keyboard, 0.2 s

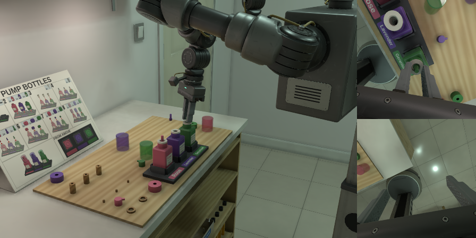R 309 296 1595, 0 100 0, 64 0 77, 110. L 34 456 1209, -12 99 -6, -44 0 90, 20. Base. Camera 595, 0 36 93, 100 0 0

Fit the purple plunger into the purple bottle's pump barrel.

-
